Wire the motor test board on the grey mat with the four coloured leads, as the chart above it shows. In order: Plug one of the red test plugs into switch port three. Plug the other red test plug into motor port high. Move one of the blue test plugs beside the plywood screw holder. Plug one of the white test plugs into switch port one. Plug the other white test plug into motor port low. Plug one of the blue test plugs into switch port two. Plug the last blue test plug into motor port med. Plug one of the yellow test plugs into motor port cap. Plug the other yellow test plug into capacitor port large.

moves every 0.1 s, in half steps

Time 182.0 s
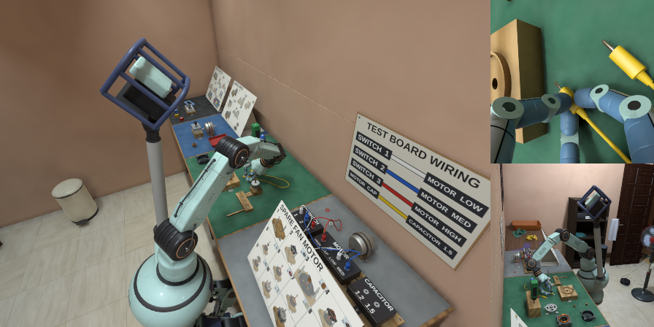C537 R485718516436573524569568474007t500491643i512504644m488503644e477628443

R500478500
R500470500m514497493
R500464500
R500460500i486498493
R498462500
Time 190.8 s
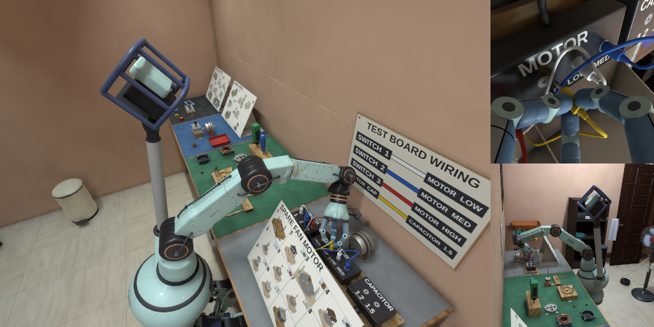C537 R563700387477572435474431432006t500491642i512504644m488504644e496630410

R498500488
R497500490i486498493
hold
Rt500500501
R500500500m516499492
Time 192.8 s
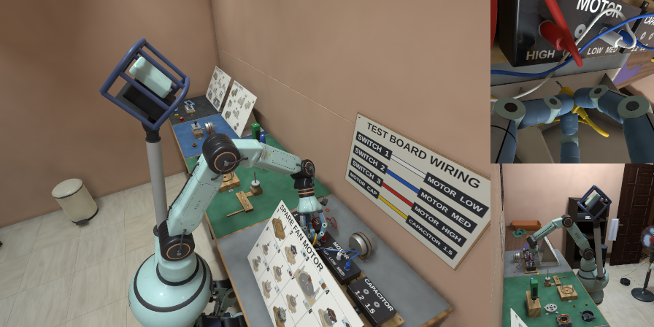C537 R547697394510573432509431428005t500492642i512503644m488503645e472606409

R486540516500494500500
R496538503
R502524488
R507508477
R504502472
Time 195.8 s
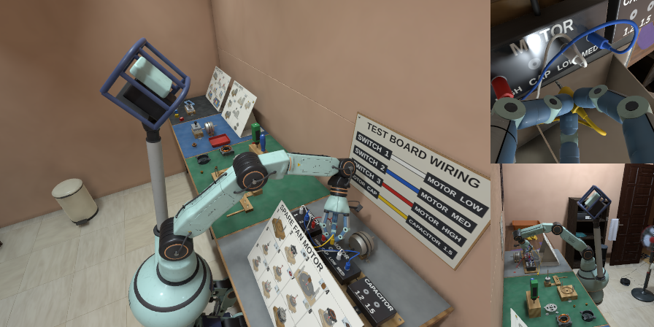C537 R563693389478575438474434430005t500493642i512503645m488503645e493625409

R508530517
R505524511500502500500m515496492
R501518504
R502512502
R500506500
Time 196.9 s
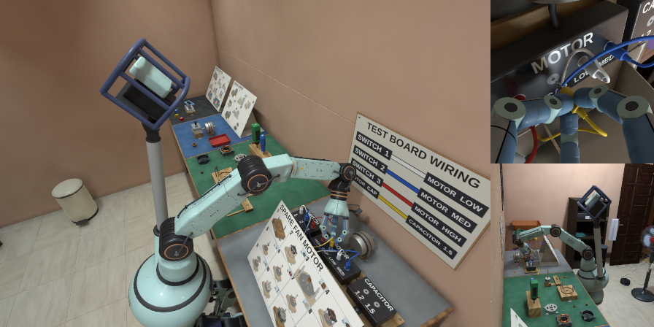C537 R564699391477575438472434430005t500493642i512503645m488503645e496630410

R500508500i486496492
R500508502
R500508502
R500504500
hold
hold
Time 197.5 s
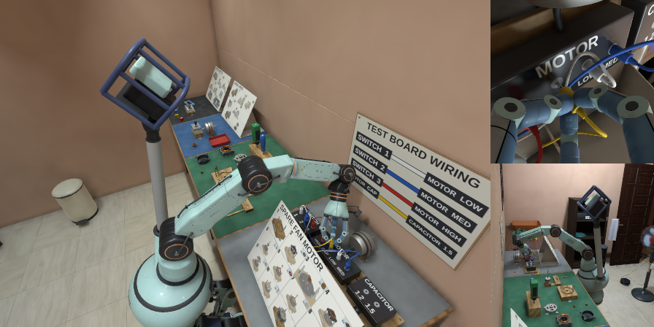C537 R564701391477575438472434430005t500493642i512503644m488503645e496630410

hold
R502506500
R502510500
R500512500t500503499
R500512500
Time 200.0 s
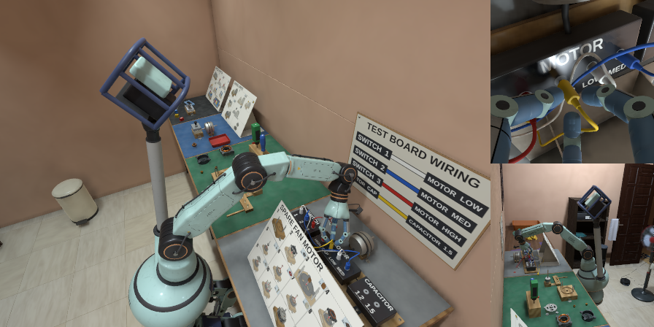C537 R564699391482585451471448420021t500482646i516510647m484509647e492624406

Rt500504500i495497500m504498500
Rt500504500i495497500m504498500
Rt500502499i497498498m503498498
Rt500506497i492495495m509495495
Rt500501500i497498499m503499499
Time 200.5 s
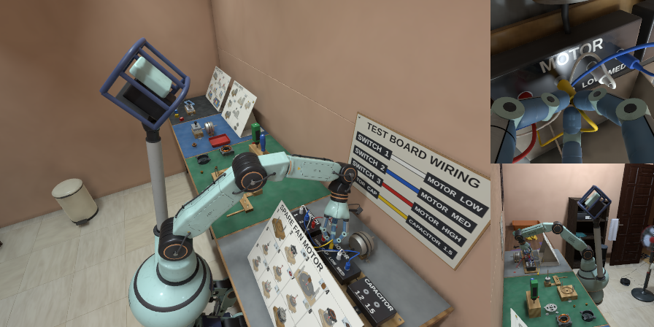C537 R564699391482585451471448420004t500490645i509504645m491504644e492624406

Rt500505498i493496497m507496497
Rt500508496i487493493m512494493
R500500500t500509495i485492491m514493492
hold
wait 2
R500512502t500507497
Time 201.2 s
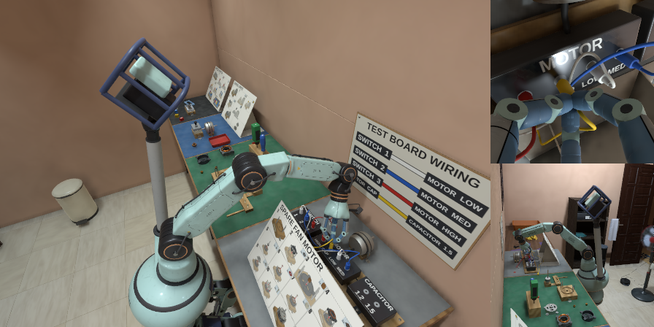C537 R564699391482585451471448420000t500493643i508502645m492503644e492624406

R499522504t500504498i489496494m510496494
R502526502t500505497i488494493m512495493
R502526500t500503499i490495495m510496495
R500524500t500499501i496498498m504498498
Ri496497498
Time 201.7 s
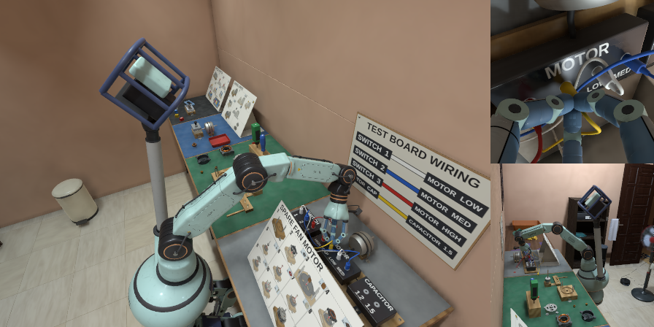C537 R564702392482585450471447420001t500493644i507505645m492505645e493625407

R498510498
R499500496
R499496494i495496498
R499494496
hold
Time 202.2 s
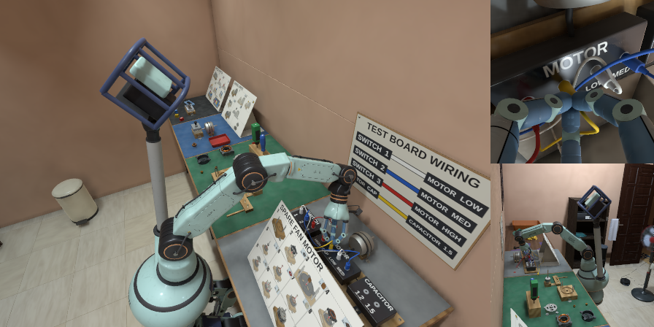C537 R564701392482585451472448420001t500491645i507503645m492503644e493624406

hold
Rt500502499i494498497m506499498
Rt500503498i493497496m507498497
Rt500504498i492497496m508497496
Rt500505497i491496495m509497495
Rt500506497i490496494m510496494
Rt500507497i489495494m511496494
Rt500507497i488495493m512495493
Rt500508496i487494492m513495492
Rt500509495i486493491m514494491
hold
hold
Rm514494492
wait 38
Rt500506497i489495493m511496493
Rt500498500i498501498m502501498
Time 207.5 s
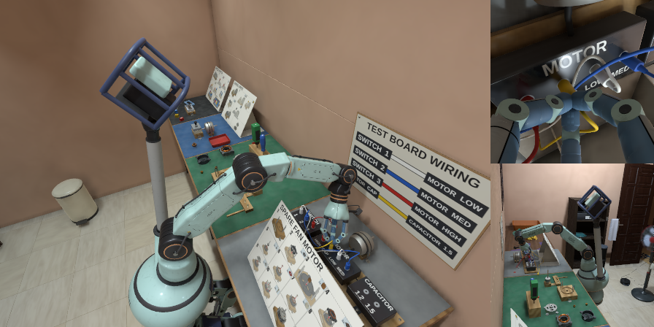C537 R564701392482585451472448420000t500492644i507502645m493502645e493624406

Rt500490502i507506501m493506501
Rt500489502i510507502m491507502
Ri510507503m490508503
Ri505504501m495504501
Ri501501500m498501500
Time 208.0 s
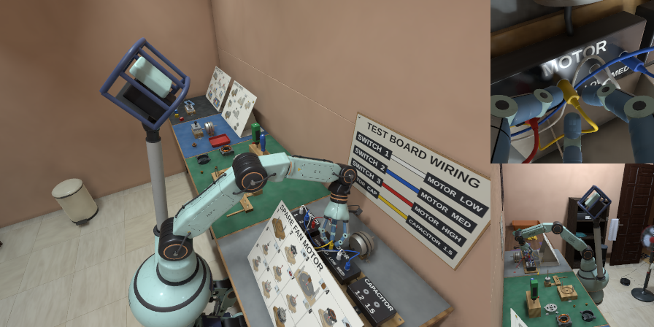C537 R564701392482585451471448420023t500481647i517510647m483510646e493624406

Rt500498500i502501500m498501500
R500496502t500496500i503502500m497501500
R502490502
R501478504
R503470508
R504460513
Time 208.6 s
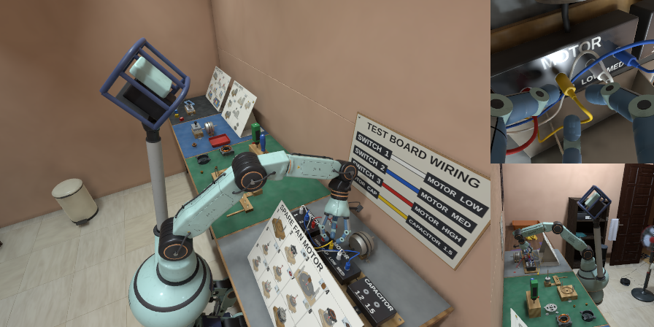C537 R564696393482585451471448420029t500477647i520512647m480511646e492624407

R504452515
R499450522499484508500
R493452535499464520500
R488460545498452528500
R484466544500450532500
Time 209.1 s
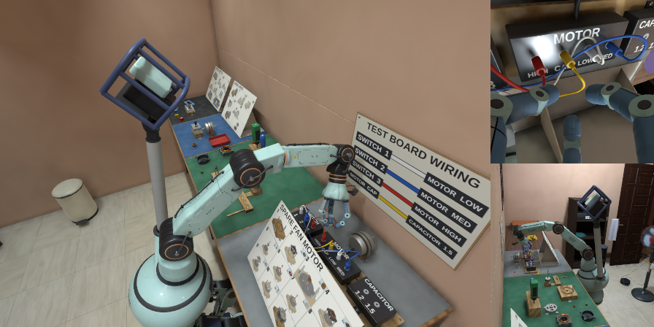C537 R563684400483583447497445416030t500477647i520512647m480511647e490623411

R480470546500450532500
R478476547502450533500
R475480549502450533500
R475484549502452533500
R471488551502452533500
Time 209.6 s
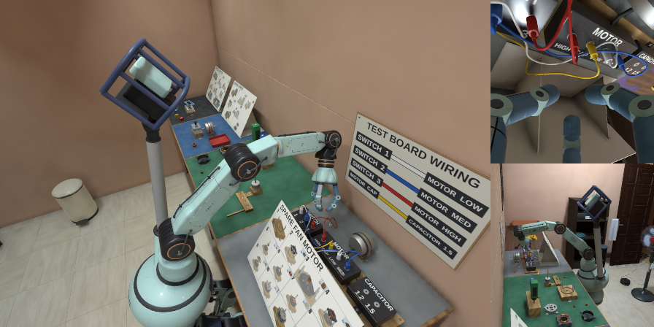C537 R557677414485579440552454428030t500477647i520512647m480511647e487621417

R471492551502452533500
R471494551503452535500
R471496551503454535500
R469498550501454534500
R469498552501452534500
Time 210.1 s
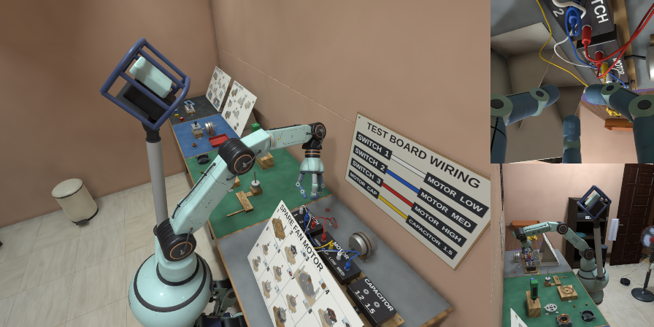C537 R550675426489576436586476456030t500477647i520512647m480511647e482619424

R469498552503452535500
R469500550503454535500
R469504548501454536500
R469508548501454534500
R470514546501454534500
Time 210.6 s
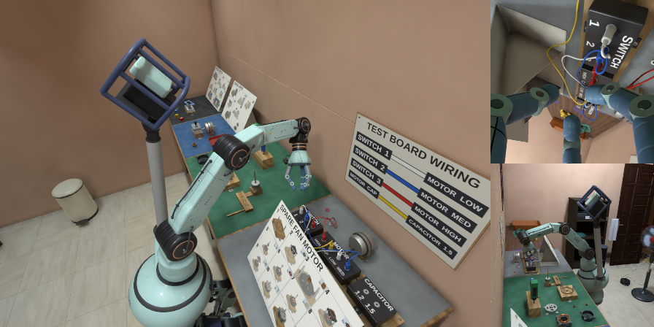C537 R541676441494574433599512504030t500477647i520512647m480511647e477618429

R472516545501454534500
R472522543501454536500
R473526539501454536500
R475532537499454536500
R475536535499454536500
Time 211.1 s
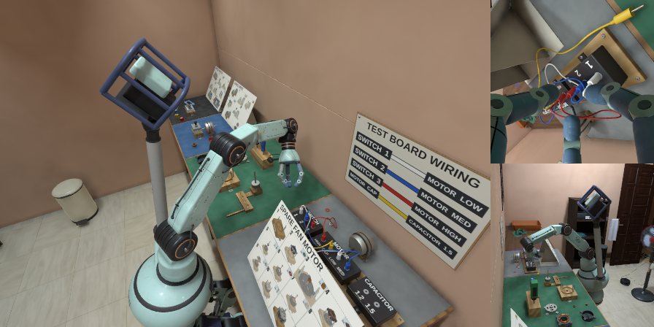C537 R534682453499573431579543544030t500477647i520512647m480511647e474619435

R475540533501454536500
R476542529499454536500
R476544527499454536500
R478546527499456538500
R478548525499456538500
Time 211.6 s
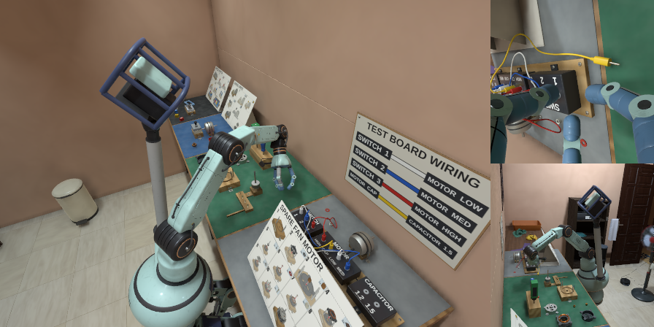C537 R527694461503572431533564569030t500477647i520512647m480511647e473622440

R479550523499454536500
R481542520500462530500
R486530514501472524500
R493518509500484514500
hold
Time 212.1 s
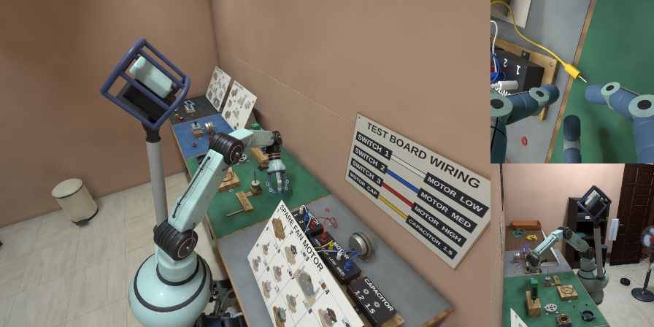C537 R523704466506573432494568573030t500477647i520512647m480511647e472624444

R500500500500498500500
hold
R500500498
R503512478
R505526448500496500500
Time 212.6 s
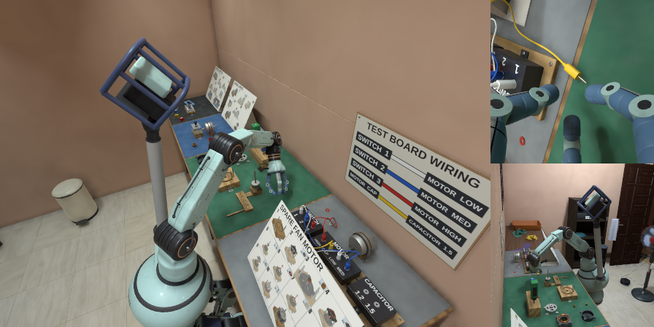C537 R523705464507573432493568573030t500477647i520512647m480511647e472623443

R504534438500494500500
R503534448502494500500
R505534464
R503532480500496500500
R502532488
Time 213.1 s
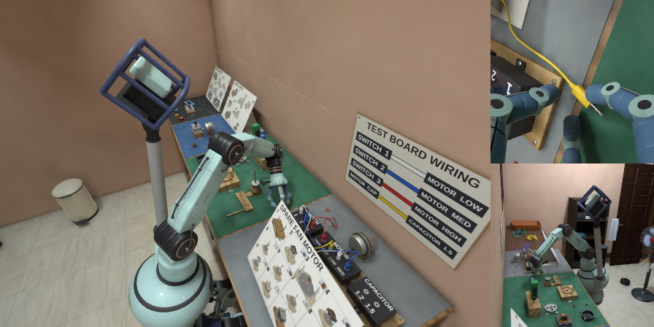C537 R524714452510573433489568572030t500477647i520512647m480511647e473620438

R501530492
R501522496
R500514498
hold
R500508498m500502501
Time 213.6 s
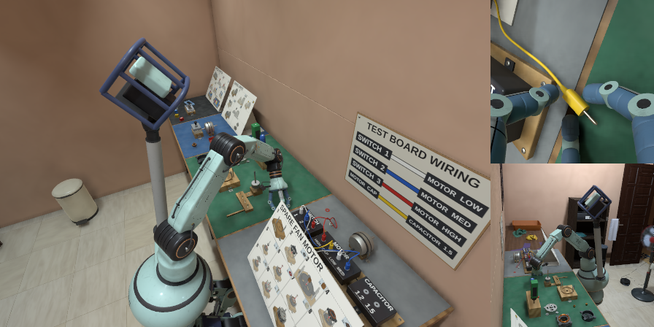C537 R524719451510573433489568572028t500477647i520509646m480509646e474621439

R500506498m500503501
Ri500504501m500504501
Rt500502500i499503501m502503501
R500506498t500502499i498502500m502502500
R500508498t500506498i493498498m508498498
Rt500509496i488496495m512496495
R500508498t500511495i485494493m515494493
Rt500509497m511495495
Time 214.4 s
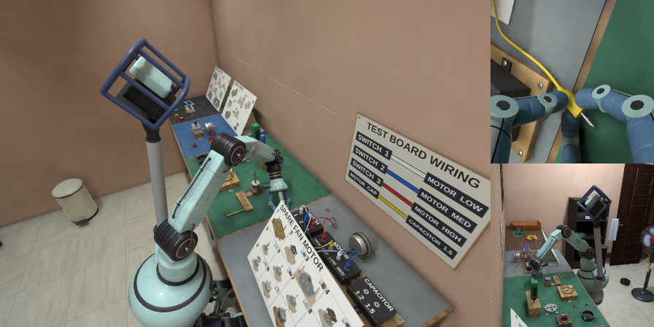C537 R524720451510573433489568572009t500488642i512504642m488504643e474622439

Ri490497496
Rm510497496
hold
Ri490497495
hold
R500498500t500503498m511497494
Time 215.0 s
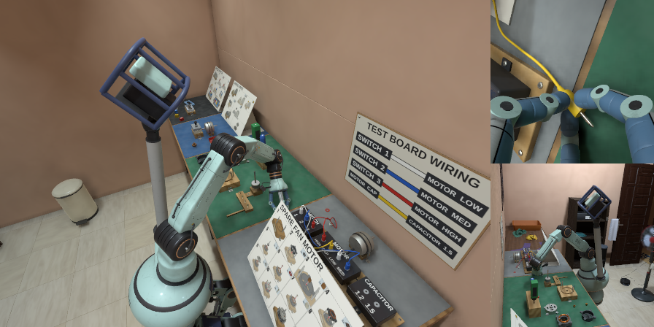C537 R524720451510573433489568572008t500489643i512504643m488504643e474622439

R500494500i490498495
R500488500
R500486500i489498495
R501484506500508500500t500501500m511498495
R502484516500518500500
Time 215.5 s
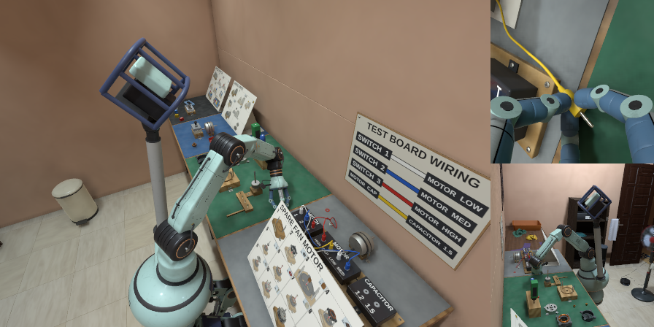C537 R524716452507573432492568573007t500490642i512504643m488504643e474621438

R505488525500528500500
R506494529500534500500
R505498525500530500500
R504500519500524500500m512498494
R502500516500522500500i488499495
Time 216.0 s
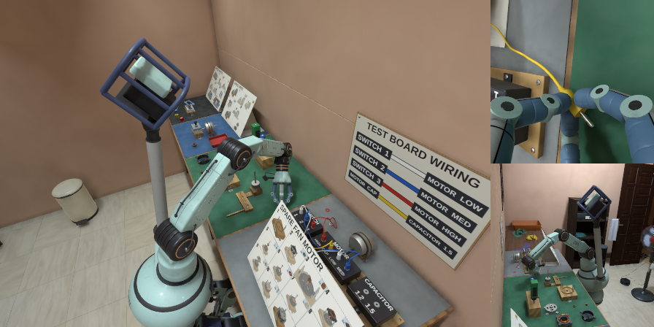C537 R525715458491573433510568573007t500490642i512504643m488504643e479630442

R502500516500522500500
R503502521500526502500
R505504527500532502500
R507506527500532500500
R505508523500528500500i488499494
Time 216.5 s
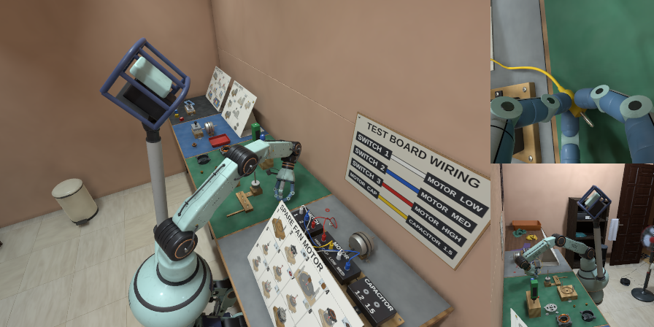C537 R526716465472573438530568567007t500490642i512504643m488504643e485640445

R502506514500518500500
hold
hold
hold
hold
R499506506500508500500
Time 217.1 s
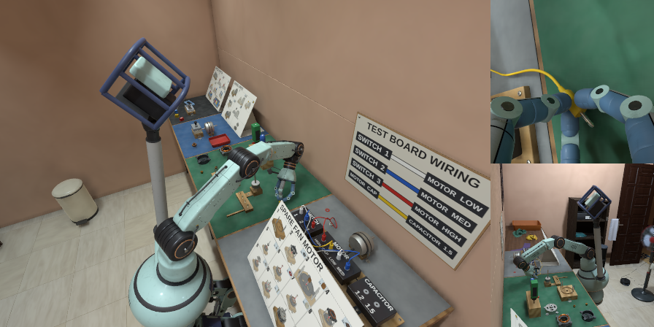C537 R526717466468573440534568565007t500490642i512504643m488504643e486644446

R498512512500514500500i487499494m513498494
R499514508500510502500
R500510502500504500500t500501500i491498496m509498496
R500506500t500499500i497500499m503499499
Ri501500500m499500500
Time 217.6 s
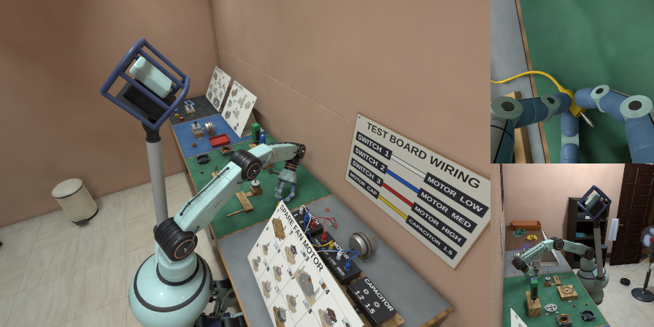C537 R525719468464573442538568562008t500490642i512504644m487505644e488647447

Rt500497500i503502500m498502500
Rt500497501m498502500
Rt500497501
Rt500499500
hold
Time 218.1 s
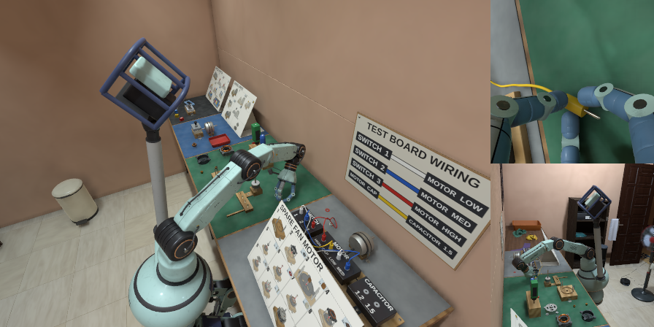C537 R525719468464573442538568562015t500487643i515506644m485506644e488647447

R500498500
R500490502
R501478504
R505464509t500498501
R505458509500504500500t500495502i502503501m498502501
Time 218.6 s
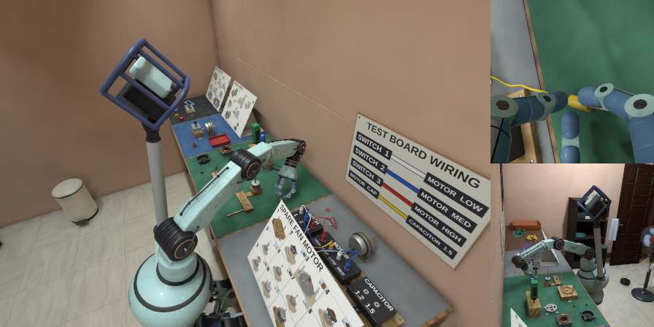C537 R526713469464574442539568562015t500486643i515506644m485507644e487647447

R496466501506522497500t500493503i503504502m497504502
R487476492511542493500t500494503i504504503m496504502
R485480490513554492500t500496502
R485480494513556494500t500497501
R486480496510556497500i501501500
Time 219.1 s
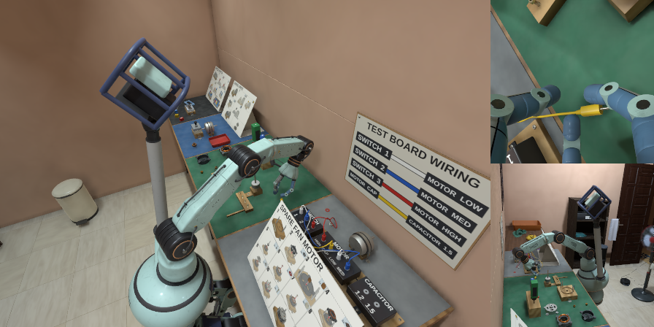C537 R522707468450580468566559546028t500478646i519511647m481511646e487636438

R488480496510558499500
R492480497508556499500
R492480499508556499500
R492482501508556499500
R492482501506556501500
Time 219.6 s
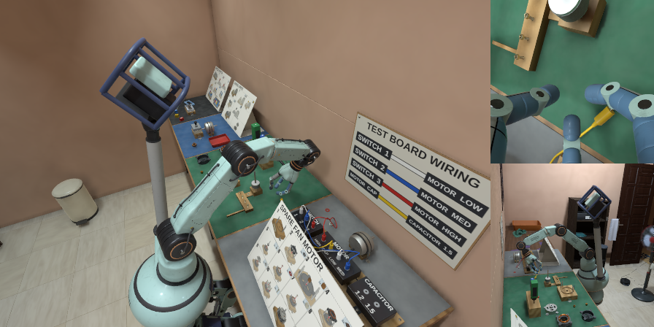C537 R519703469443582501582556513029t500477647i520511646m481511646e485623426

R494484501506556501500
R494484501506558501500
R494486501506556501500
R494490503506556501500
R494492503506556501500
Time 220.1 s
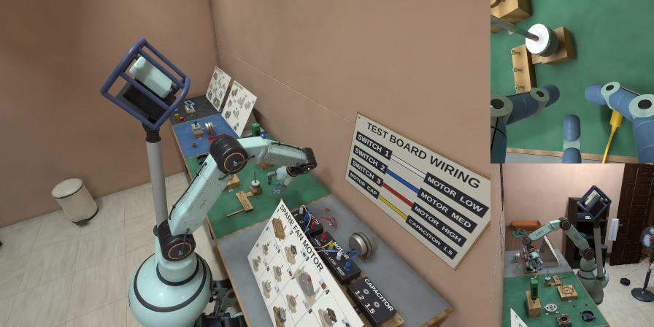C537 R518699471454581537576558469029t500477647i520511646m481511646e477611415

R494494501506556501500
R496496501504556503500
R496496501504556503500
R496498503504556503500
R494500501504556503500
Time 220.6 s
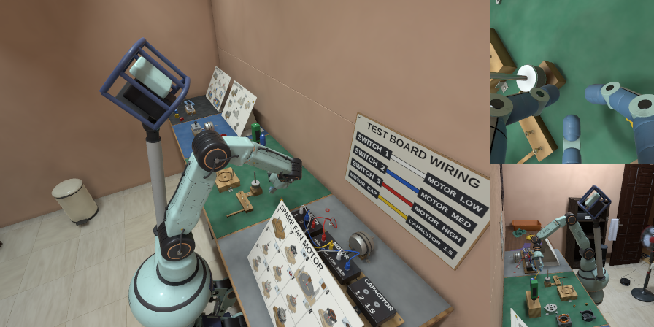C537 R517698472478578559548561437029t500477647i520511646m481511646e465602408

R494500497504556503500
R495502493504556503500
R495504489503556504500
R496506483505556507500
R497508475505556507500
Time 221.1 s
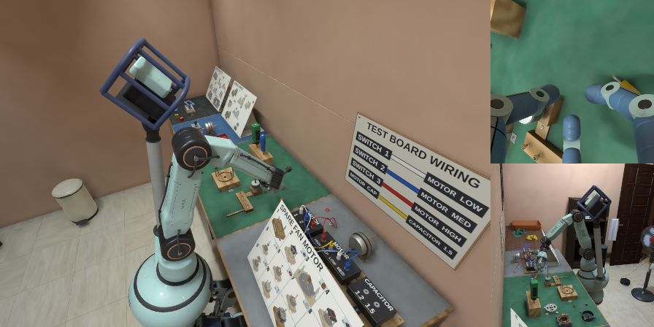C537 R516699469509575565506565424029t500477647i520511646m481511646e452595402

R498510467505556509500
R497512459507554509500
R498514453507552511500
R502514458505542509500
R502510468505530507500
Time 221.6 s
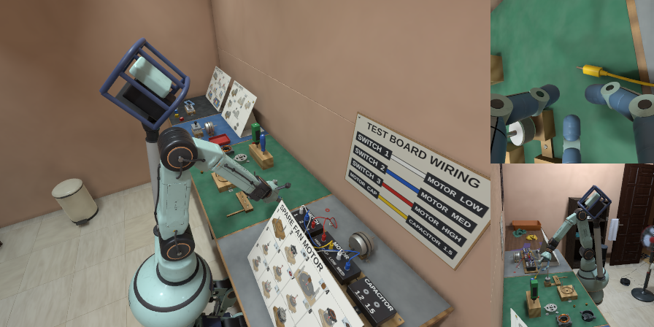C537 R517702458532573560468568434029t500477647i520511646m481511646e443592398

R500506482503516504500
hold
hold
R502500500498500500500
hold
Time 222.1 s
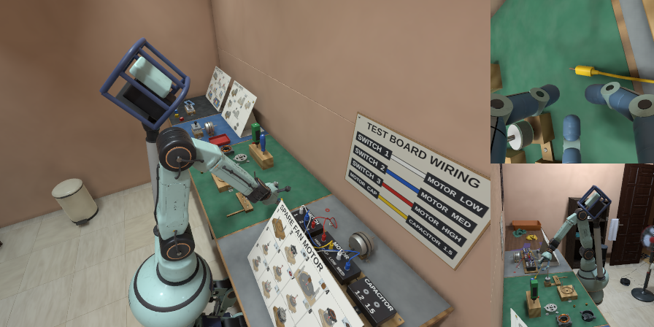C537 R517703457533573559464568436029t500477647i520511646m481511646e442592398

hold
R513508512498488498500
R523518521496478497500
R527526522494474499500
R524524519496472497500
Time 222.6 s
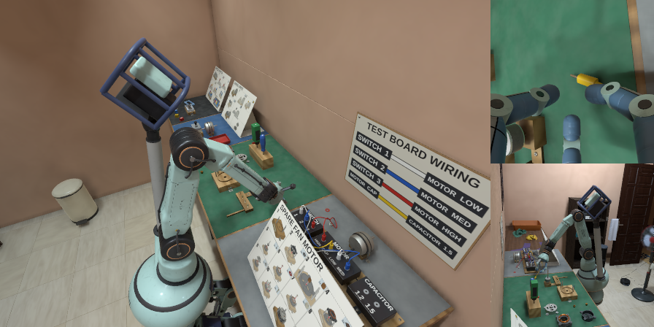C537 R522707461525575562475566429029t500477647i520511646m481511646e451594401

R520522517496472497500
R516522514494474497500
R513520512494474497500
R511520510496474497500
R509520505498482500500
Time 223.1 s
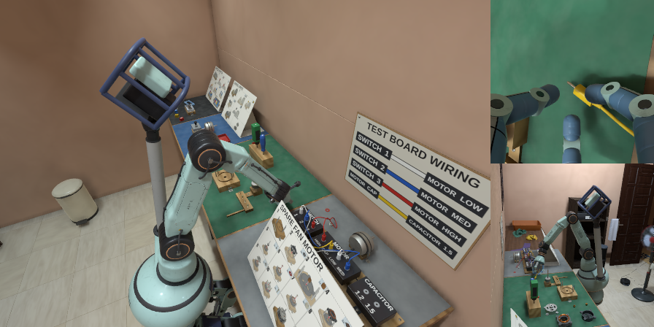C537 R525713464511577563495563423029t500477647i520511646m481511646e462600405

R506522503498492500500
R501524504
R501526506
R502520502
R500512500
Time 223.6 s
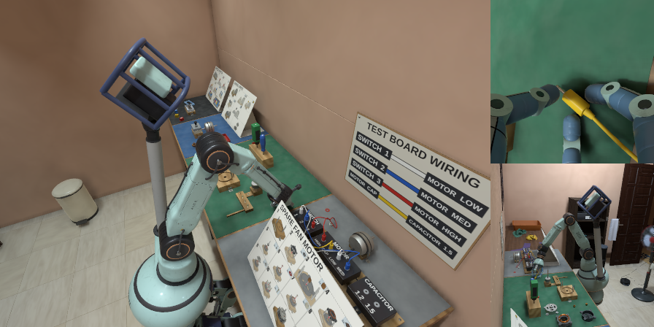C537 R526719465509578562497563422029t500477647i520511646m481510646e467603407

hold
Rm499502501
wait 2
R500504500t500501500i499500500m501501501
Rt500505498i494497498m505498498
R500506502t500509496i489494495m510496495
Rt500512495i484491492m515493493
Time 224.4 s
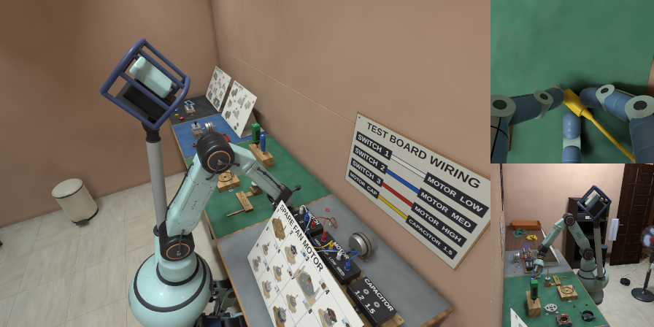C537 R525720465509578562496563422014t500484644i513507644m487507643e468603407

Rt500509496
Rt500506498
Rt500502500m510497496
Rm510498495
hold
